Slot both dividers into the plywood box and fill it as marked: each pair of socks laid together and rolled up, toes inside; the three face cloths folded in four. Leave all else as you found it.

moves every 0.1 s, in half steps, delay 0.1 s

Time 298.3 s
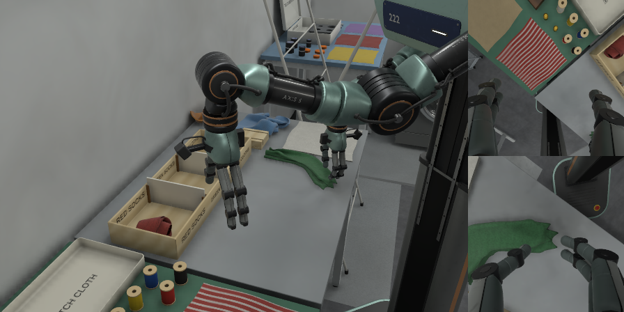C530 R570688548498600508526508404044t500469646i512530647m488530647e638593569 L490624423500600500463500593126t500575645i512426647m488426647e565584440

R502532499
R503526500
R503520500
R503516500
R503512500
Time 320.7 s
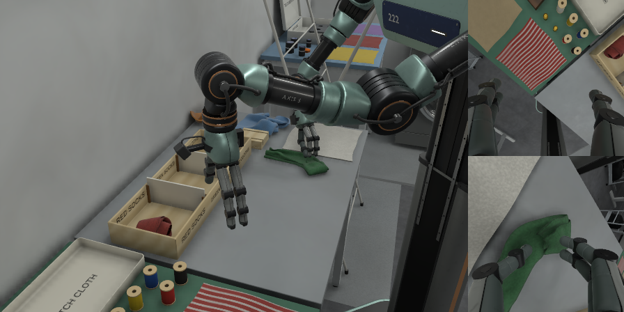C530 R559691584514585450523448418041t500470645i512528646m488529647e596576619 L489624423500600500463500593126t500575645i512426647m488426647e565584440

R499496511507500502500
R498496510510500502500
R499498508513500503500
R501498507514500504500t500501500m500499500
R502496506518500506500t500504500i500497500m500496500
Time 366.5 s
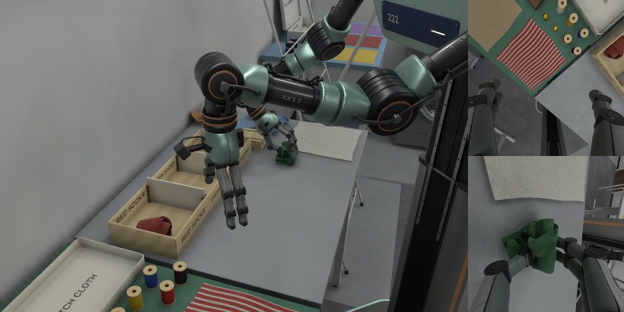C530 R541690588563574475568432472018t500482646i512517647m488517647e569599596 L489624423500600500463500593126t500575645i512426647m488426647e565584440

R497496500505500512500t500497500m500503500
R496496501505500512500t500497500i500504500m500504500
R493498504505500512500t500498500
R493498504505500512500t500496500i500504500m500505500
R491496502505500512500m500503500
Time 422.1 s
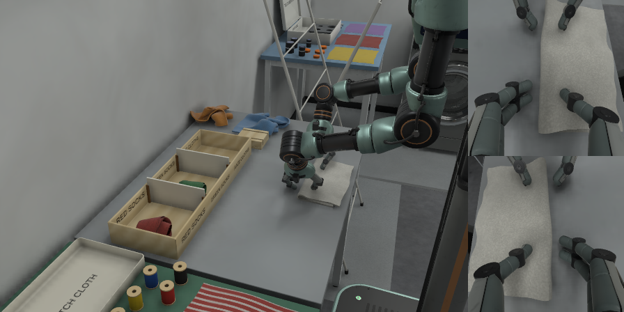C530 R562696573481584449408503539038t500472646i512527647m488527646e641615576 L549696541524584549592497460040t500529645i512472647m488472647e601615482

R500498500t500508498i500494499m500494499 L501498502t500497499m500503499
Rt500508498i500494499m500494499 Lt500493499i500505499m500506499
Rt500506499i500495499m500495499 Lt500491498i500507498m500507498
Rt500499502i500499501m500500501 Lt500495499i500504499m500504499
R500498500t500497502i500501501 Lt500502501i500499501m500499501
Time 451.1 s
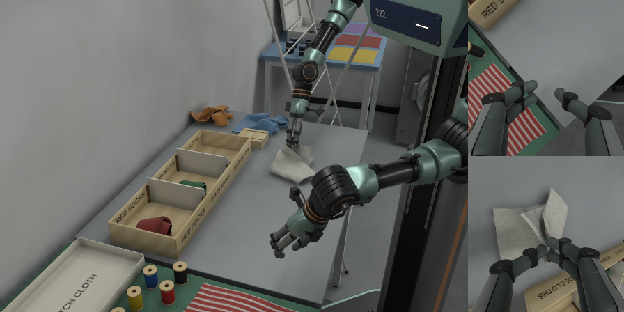C530 R545679578484589457468454417000t500493642i512508645m488508645e596568636 L526675446471590533591515539025t500522646i512479647m488479647e616615455

R489484471515500496500
R489484468515502496500
R490484466512502495500
R489488468512500495500
R489492468513500494500
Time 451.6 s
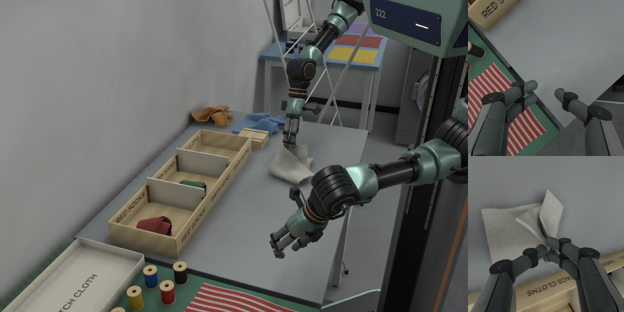C530 R541675570488594468466466412000t500493643i512507645m488508645e598575632 L526675446471590533591515539025t500522646i512479647m488479647e616615455

R490496466512500495500
R490498466512500495500
R489502468512500495500
R488504466512500495500
R490506466512500495500
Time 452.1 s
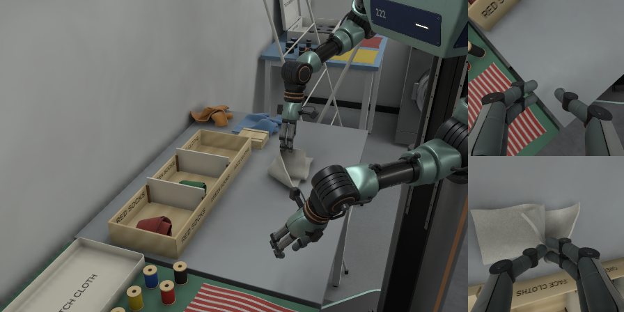C530 R538675561493598480464479409000t500493643i512507645m488508645e605594612 L526675446471590533591515539025t500522646i512479647m488479647e616615455

R492506468510500497500
R490508469510500497500
R491510474510500497500
R492510475510500497500
R492512475512500495500
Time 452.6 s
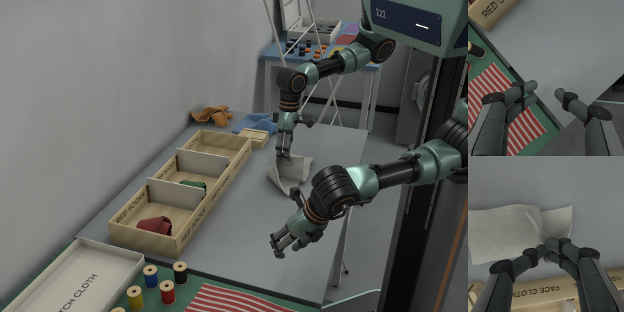C530 R535677554496599489464488408000t500493643i512507645m488508645e607604596 L526675446471590533591515539025t500522646i512479647m488479647e616615455

R492516475512500495500
R494518477512500495500
R493518479510500497500
R495518481509500498500
R496514485509500498500
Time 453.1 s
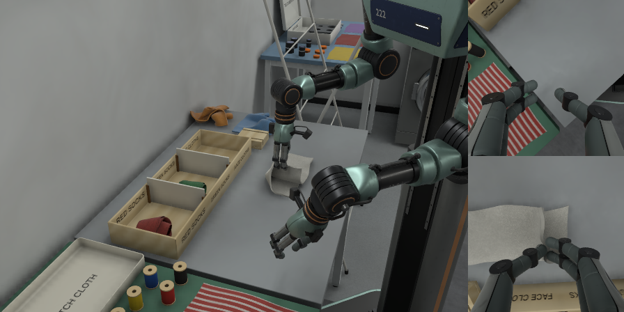C530 R532682547500600500464500407000t500493643i512507645m488508645e605611575 L526676446471590533591515539025t500522646i512479647m488479647e616615455

R498508491
hold
R502500499500500500500
hold
hold
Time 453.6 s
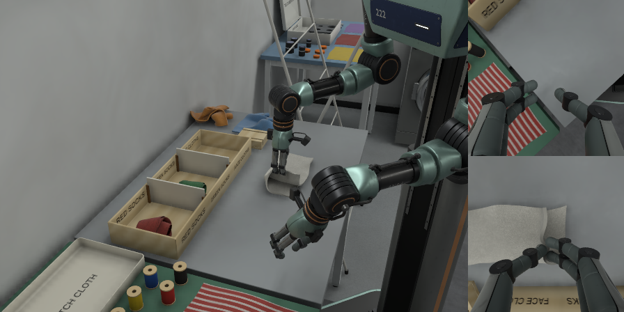C530 R532684545501600503464504407000t500493643i512507645m488508645e604611572 L526675446471590533591515539025t500522646i512479647m488479647e616615455

R500504497502500499500
R498510494
R494516489504500499500
R494522487506500498500
R494526484506500498500
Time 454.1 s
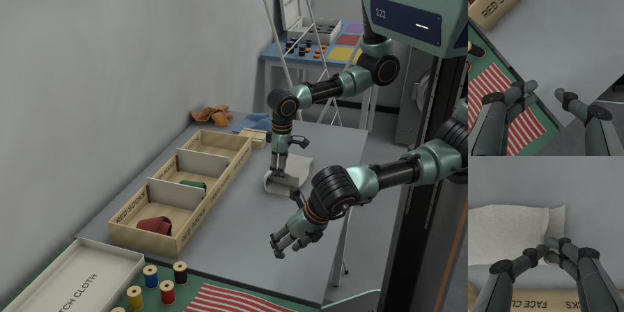C530 R530687543502600506464506407000t500493643i512507645m488508645e601613567 L526676446471590533591515539025t500522646i512479647m488479647e616615455

R493524485504500499500
R494518489504500499500
R496512493
hold
R502500499
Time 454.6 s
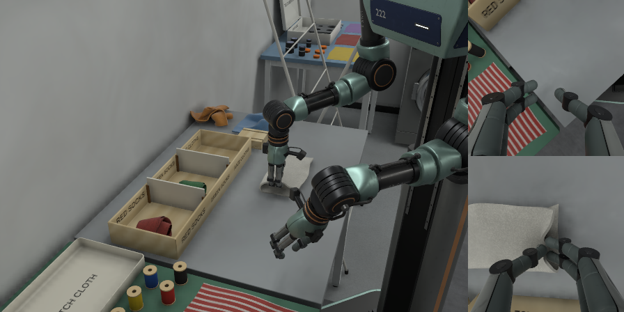C530 R529693540504599510464510407000t500493643i512507645m488508645e598613563 L526676446471590533591515539025t500522646i512479647m488479647e616615455

Rt500501500i500499500m500499500
hold
Rt500499501i500501500m500501500
R501498502t500495502i500504501m500504501
Rt500493502i500506501m500506501
hold
Rt500496501m500503501
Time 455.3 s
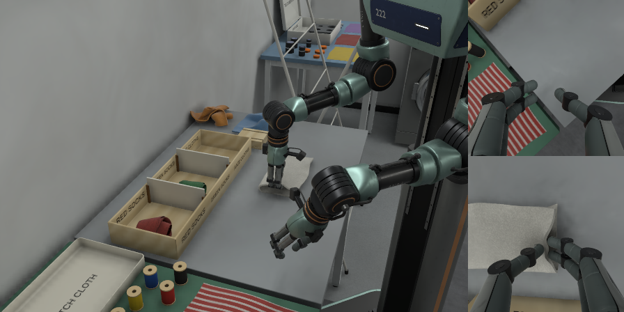C530 R529693540504599509464510407009t500487645i512512646m488513646e598613563 L526676446471590533591515539025t500522646i512479647m488479647e616615455

Rt500495500i500505500m500505500
Rm500504500
hold
hold
Rt500495500i500505500m500505500
hold
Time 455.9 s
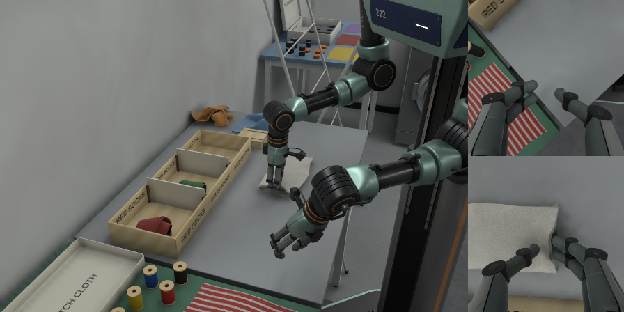C530 R529693540504599509464510407019t500482645i512517646m488517646e598613563 L526676446471590533591515539025t500522646i512479647m488479647e616615455

hold
hold
Rt500496500i500504500m500504500
hold
hold
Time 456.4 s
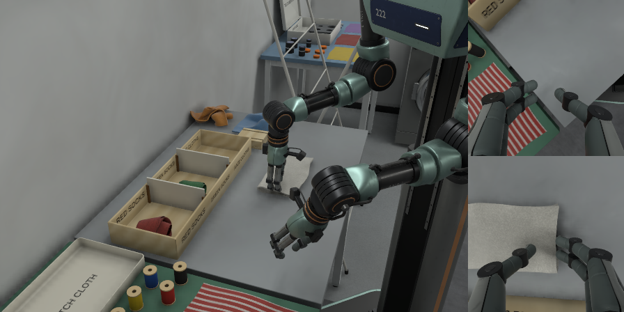C530 R529693540504599509464510407032t500475645i512524646m488524646e598613563 L526676446471590533591515539025t500522646i512479647m488479647e616615455

hold
Rt500496500i500504500m500504500
hold
hold
hold
Rt500498500i500503500m500503500
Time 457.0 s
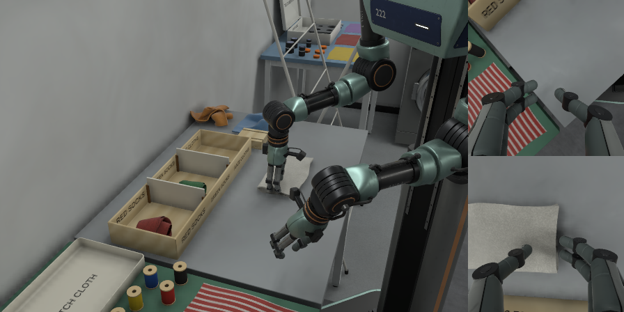C530 R529693540504599509464510407043t500469645i512529646m488529646e598613563 L526676446471590533591515539025t500522646i512479647m488479647e616615455

R501498502
Rt500498500
Rt500498500
Ri500501500m500501500
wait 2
R504504502
R506508501
R506514501498500501500
R504516499497500503500
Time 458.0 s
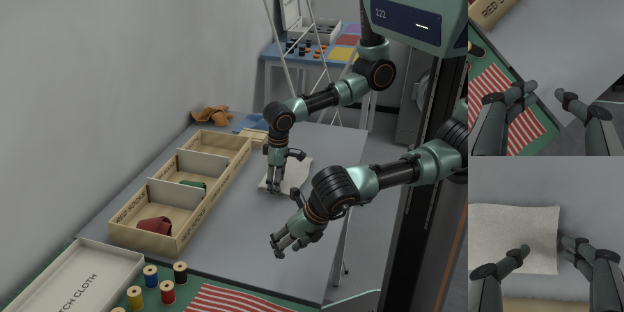C530 R529694541504599509464510407047t500467645i512531646m488531646e598613563 L526676446471590533591515539025t500522646i512479647m488479647e616615455

R506516501497500503500
R504510502t500501500
R503504503
R503500503t500502500i500498500m500498500
R504500505t500503500
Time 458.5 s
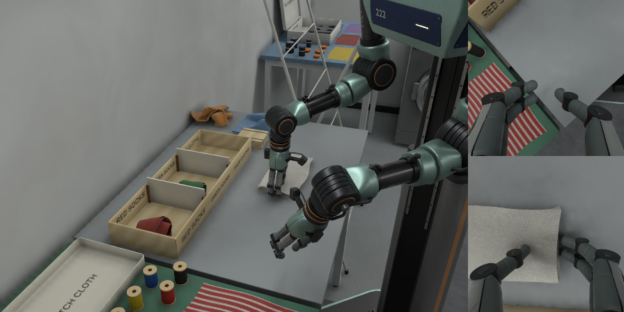C530 R530697541503600508464508407046t500468645i512531646m488531646e598613564 L526675446471590533591515539025t500522646i512479647m488479647e616615455

R504500505502500499500i500497500m500497500
R502500506t500501500i500499500m500499500
R502500506502500499500t500504499i500496499m500496499
R504500507504500499500t500507499i500494499m500494499
R505500506504500499500t500508499i500493499m500494499
